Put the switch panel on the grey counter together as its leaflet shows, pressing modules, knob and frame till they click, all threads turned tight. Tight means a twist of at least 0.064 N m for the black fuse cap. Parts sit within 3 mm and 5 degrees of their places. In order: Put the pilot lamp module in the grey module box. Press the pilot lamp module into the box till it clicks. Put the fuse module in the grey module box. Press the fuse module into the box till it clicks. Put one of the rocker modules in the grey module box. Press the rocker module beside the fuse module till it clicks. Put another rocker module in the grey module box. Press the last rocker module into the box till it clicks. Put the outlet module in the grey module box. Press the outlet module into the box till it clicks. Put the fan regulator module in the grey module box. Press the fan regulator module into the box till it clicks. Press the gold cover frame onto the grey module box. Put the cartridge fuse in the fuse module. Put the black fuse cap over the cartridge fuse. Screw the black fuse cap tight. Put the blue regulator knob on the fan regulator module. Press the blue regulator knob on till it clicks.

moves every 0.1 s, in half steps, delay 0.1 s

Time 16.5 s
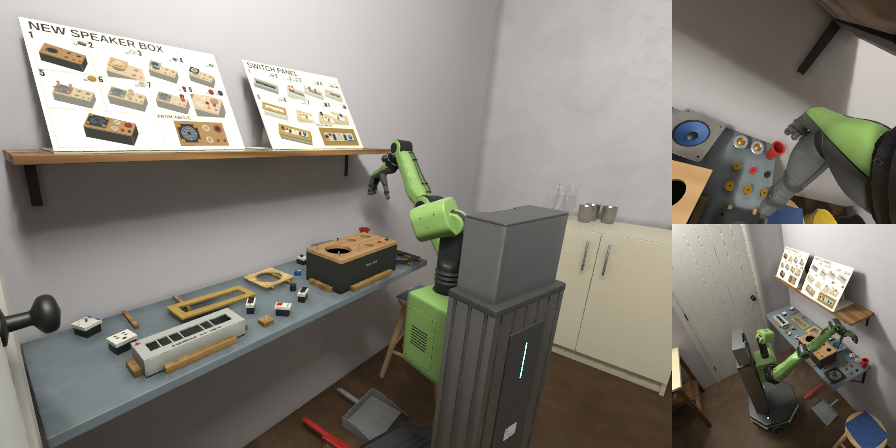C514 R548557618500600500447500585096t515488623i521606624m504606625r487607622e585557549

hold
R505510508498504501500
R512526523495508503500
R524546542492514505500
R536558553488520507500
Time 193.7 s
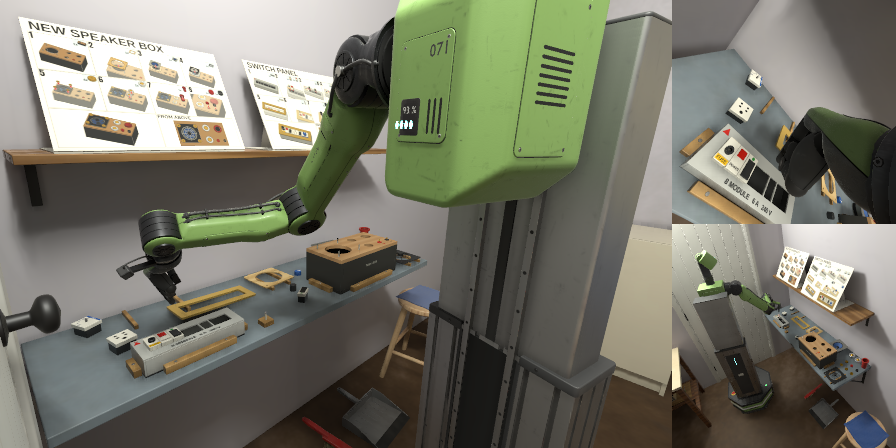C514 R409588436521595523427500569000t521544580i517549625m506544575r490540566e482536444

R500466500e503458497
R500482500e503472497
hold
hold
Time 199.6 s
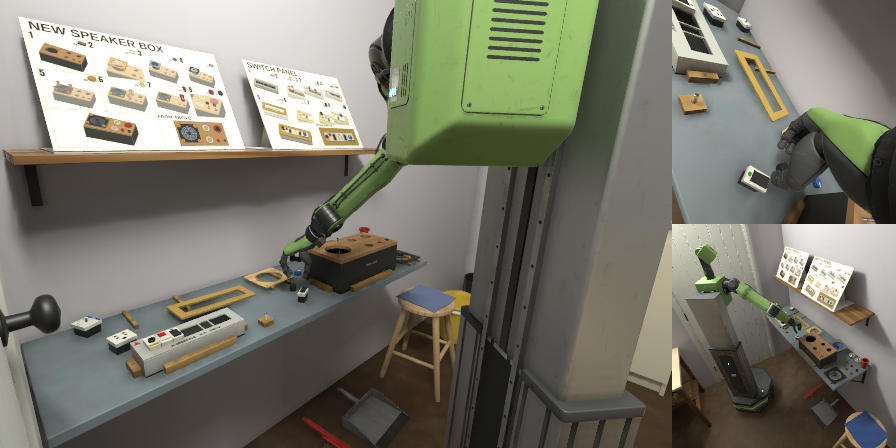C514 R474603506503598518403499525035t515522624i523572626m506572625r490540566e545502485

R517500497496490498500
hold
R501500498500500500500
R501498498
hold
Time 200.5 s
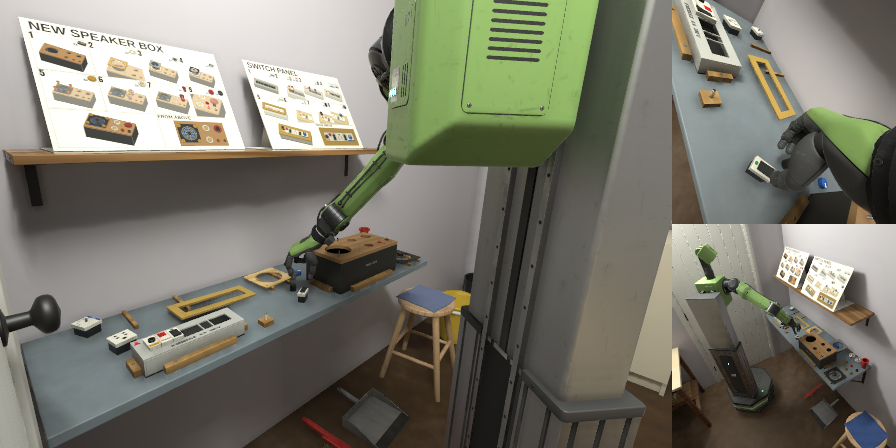C514 R477604505503599515402500518036t515521624i523572626m506572625r490540566e546499486

R498550499e502552496
R500548500e501548498
R500538500e498536504
R498524499e496522505
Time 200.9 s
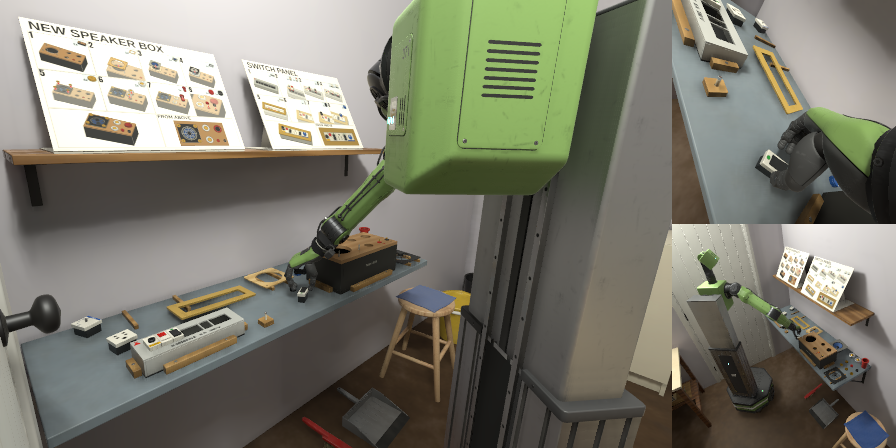C514 R477615505503599515402500518036t515521624i523572626m506572625r490540566e546511486

Re499508502
hold
hold
hold
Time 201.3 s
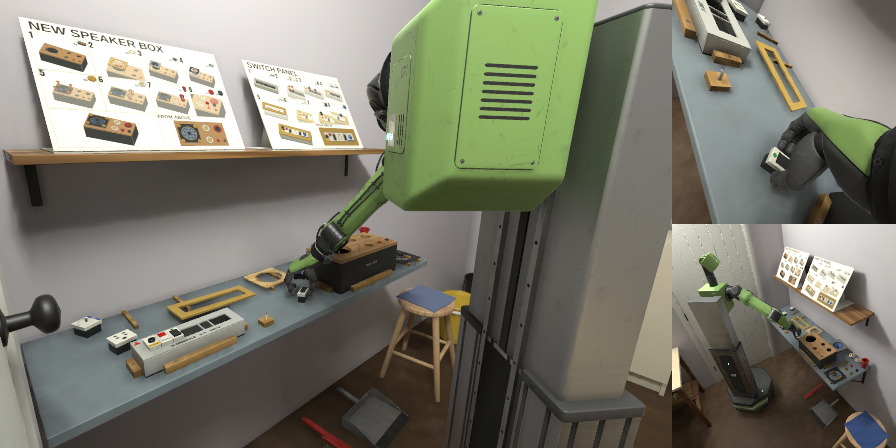C514 R477617505503599515402500518036t515521624i523572626m506572625r490540566e545512487

hold
Rt500508500i500492500m500493500
Rt500512500i500488500m500488500
Rt500508500i500494500m500492500
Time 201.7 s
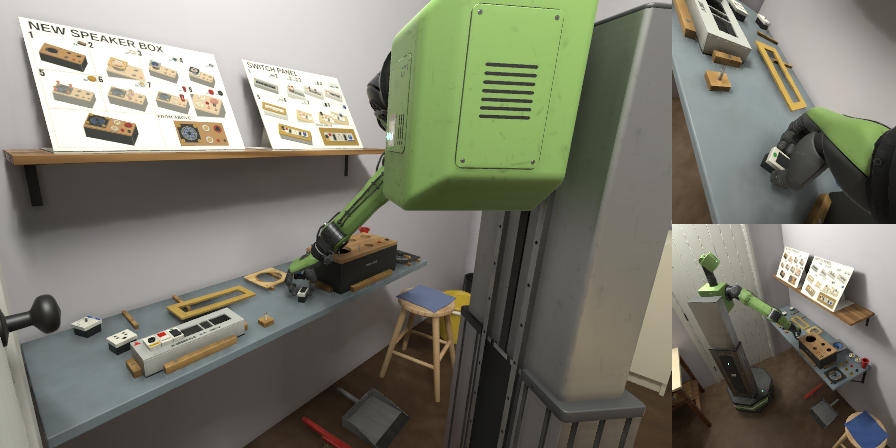C514 R477617505503599515402500518023t515528625i523565626m506566625r490540566e545512486

Rt501511497i500495498m500496498r500500499
Rt503528489i498488495m499490494r500500497
Rt505540480i497480492m499483491
Rt505539479i497478491m499481490r500500497
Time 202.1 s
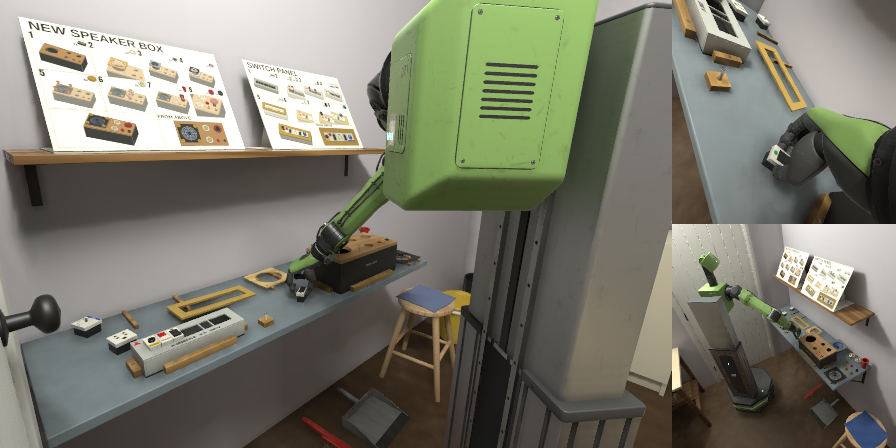C514 R477617505503599515402500518019t515531624i523565625m506565624r490540564e545512486

Rt505540479i497476490m499479490r500500497
Rr500500497
Rt505539480i497477491m500480491r500500497
Rt504537482i498478492m501482492r500501497
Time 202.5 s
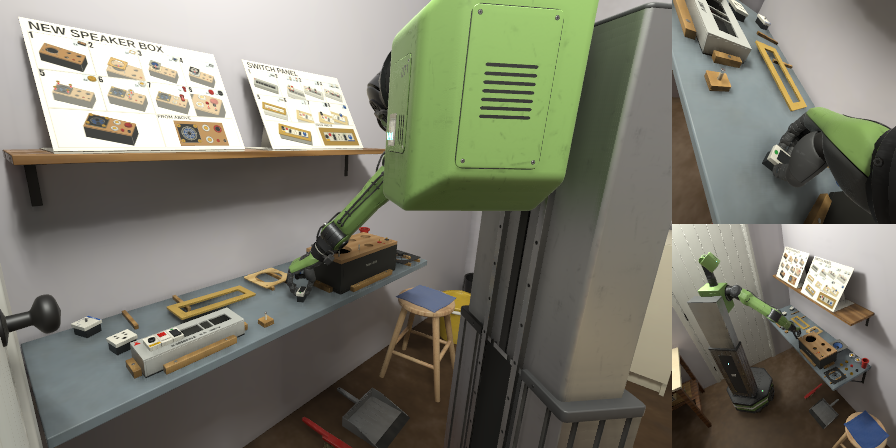C514 R477617505503599515402500518018t515532624i523565625m506564624r490540560e546512486

R500496500t504535483i498479492m500483492r500501497
R500484500t504533485i497481493m498484493e500484500
R500468500t504531486i497483493r500501498e500468500
R503452499t503530487i498483494m498485494e498450504
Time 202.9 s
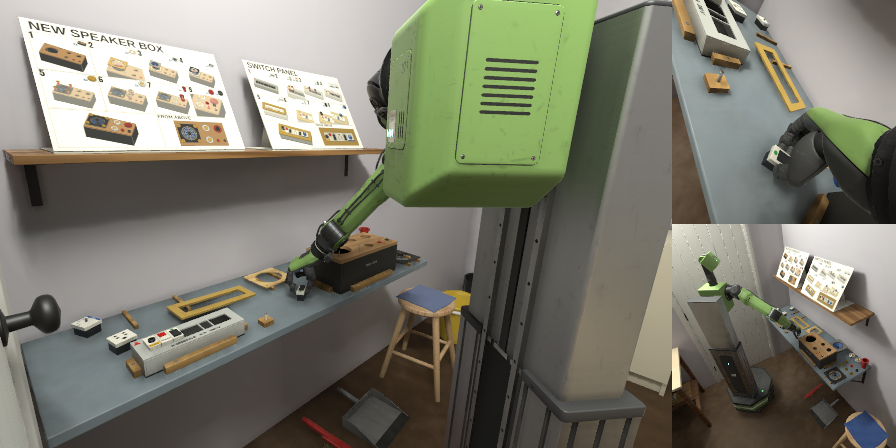C514 R477613506503599515402500518018t515531624i523564625m507565625r490542557e545509487

R503446499t503529488m498486494r500501499e494442508
R501446498r500501499e495444506
R503452499i497484495e498452504
R503460499e503462497
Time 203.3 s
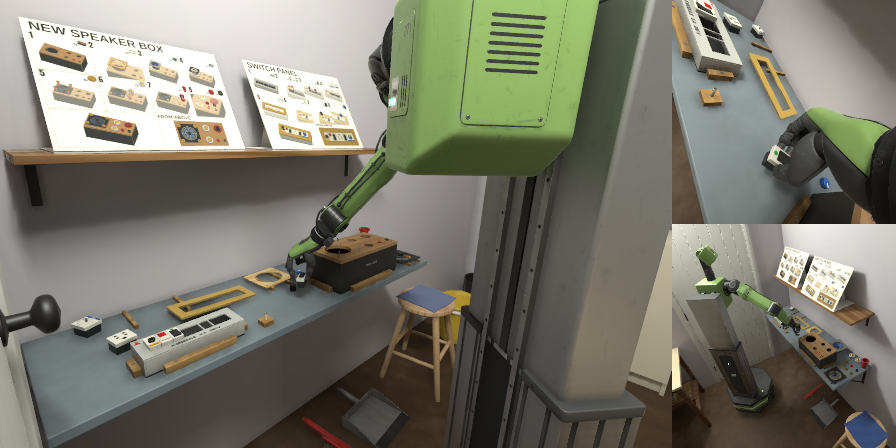C514 R477603505504599515402501518018t515531624i525564625m506565625r490543556e545500488

R503472499e509478491
hold
hold
hold
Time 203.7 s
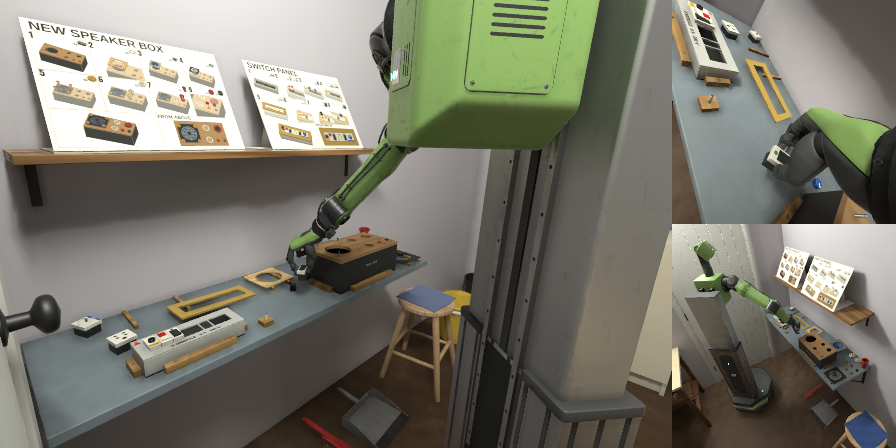C514 R477598505503599516402500518018t515531624i524564626m505565625r490543555e546494486

hold
R498498499
hold
B500500507
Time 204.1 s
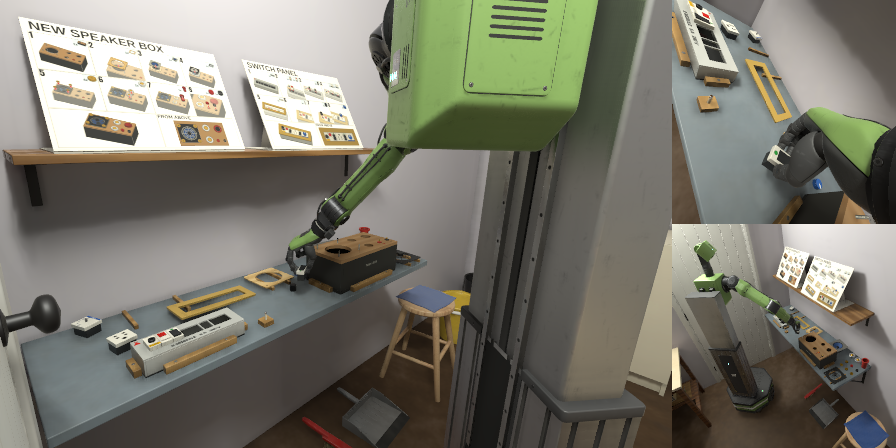C514 R477598505503599515402500518018t515531624i524564626m505565625r490543555e546494486

B500500518
B500500532
B500500543
R497498496 B500500553
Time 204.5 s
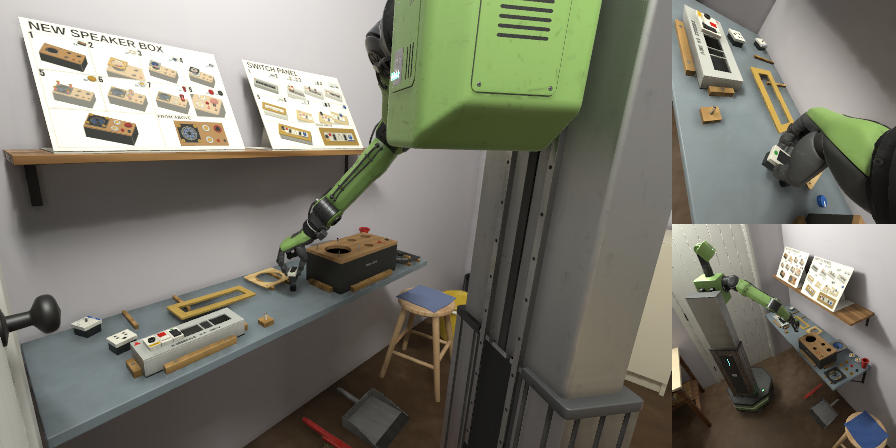C514 R466598499502599516400500510018t515531624i524564626m505565625r490543555e536494486

B500500562
B500500569
Rt504529488i497483494m500486494 B500500574
R498500499 B500500576
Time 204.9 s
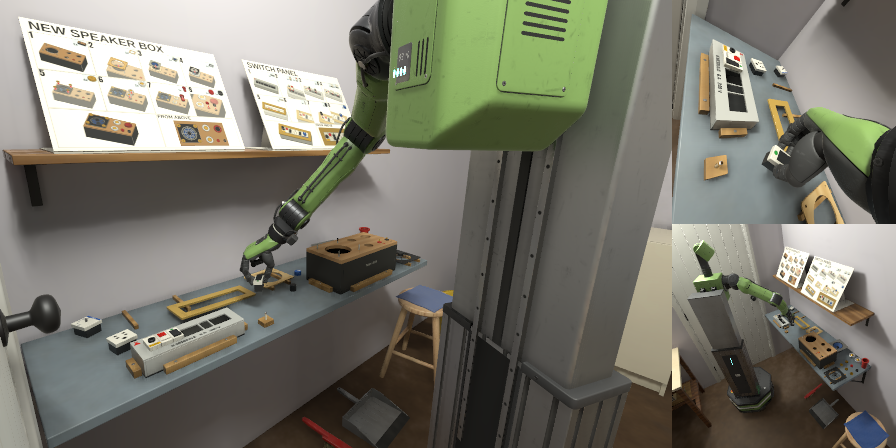C514 R445598482499599516400500493018t515531624i524564626m505565625r490543555e519494482

B500500577
B500500576
B500500573
B500500568
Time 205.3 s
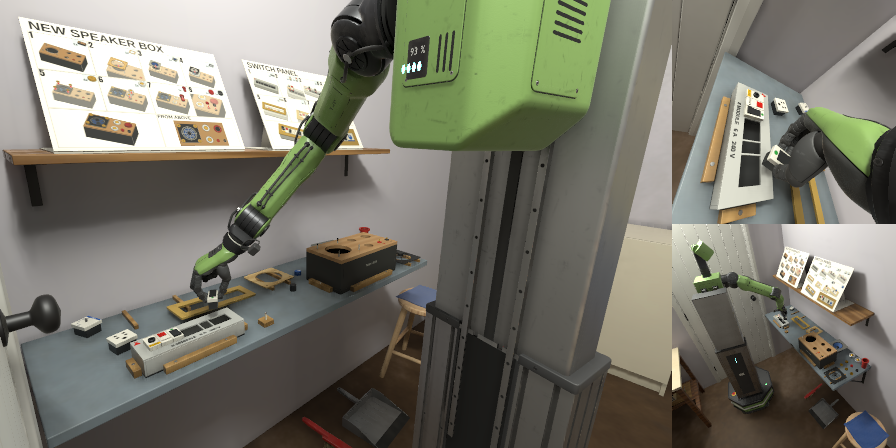C514 R420598451495599515406500467018t515531624i523564626m506565625r490543555e489494469

B500500560
B500500552
R501500502 B500500541
B500500530
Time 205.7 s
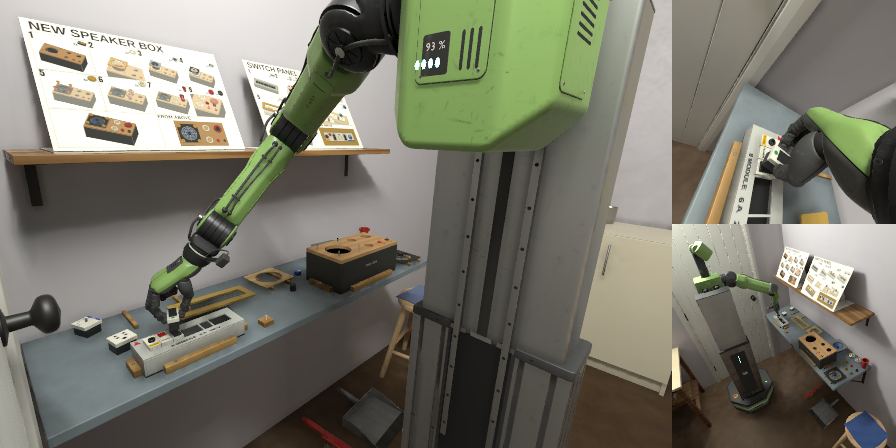C514 R409598431493599514411500454018t515531624i523564626m506565625r490543555e477494460

B500500518
R501500502 B498500507
B487500500
B472500498
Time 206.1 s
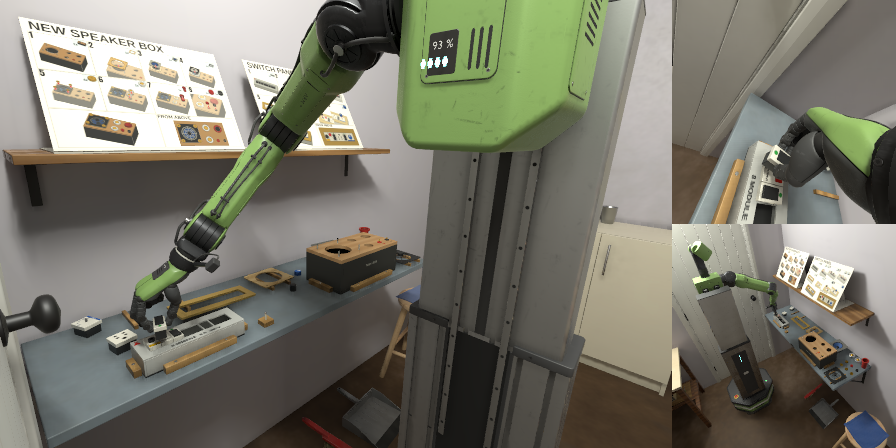C514 R408599426493599514414501450018t515531624i523564626m506565625r490543555e473494456

B460500499
R508496507 B457500500
B463500500
B477500500
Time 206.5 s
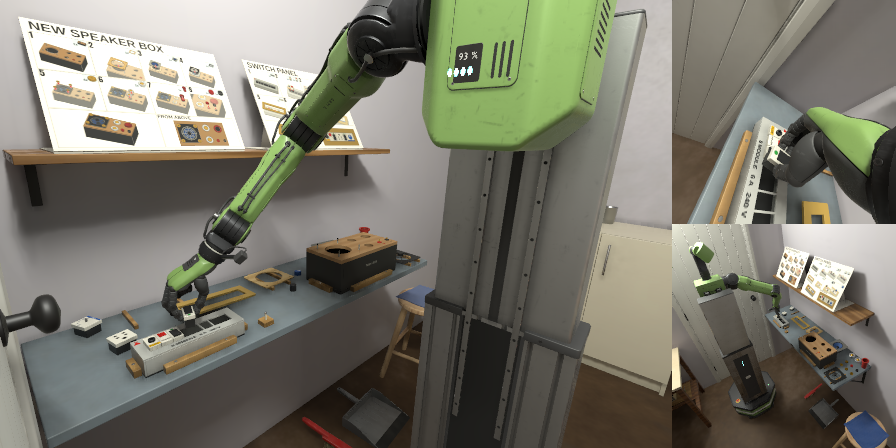C514 R421598440492599513413500450018t515531624i523564626m506565625r490543555e484494469

B493500496
B500500485
B501500468
R503500505 B500500452
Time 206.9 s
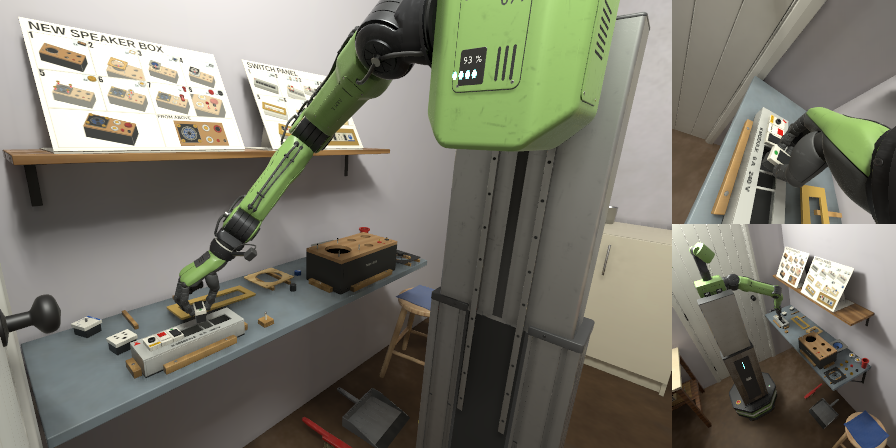C514 R422598444493599514412501452018t515531624i523564626m506565625r490543555e487494472

B500500440
B500500434
R499500498 B500500432
B500500434
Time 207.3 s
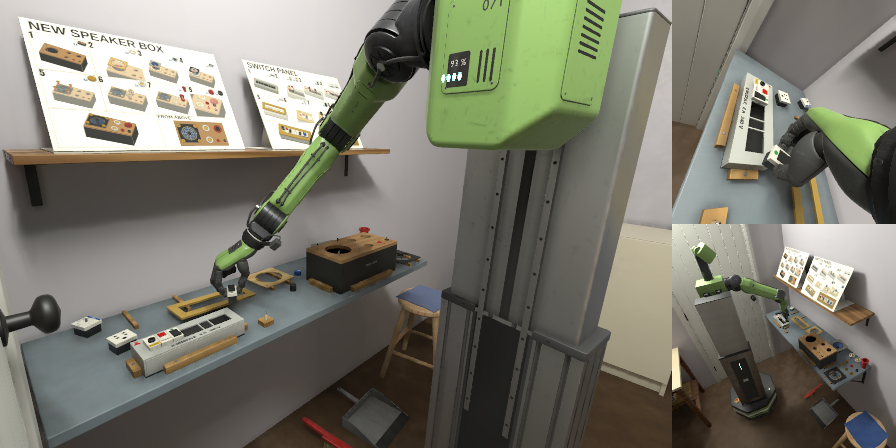C514 R436598470495599515405500469018t515531624i523564626m506565625r490543555e502494484

R500498497 B500500440
B500500451
B500500466
B500500483
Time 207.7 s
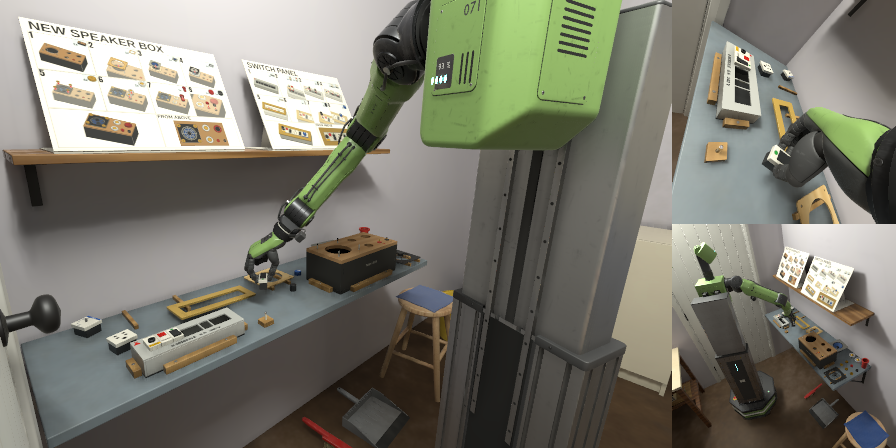C514 R452598490498599515401500485018t515531624i523564626m506565625r490543555e521494493

R497498494
R497498494
hold
Rt503529488i499482493m500485494
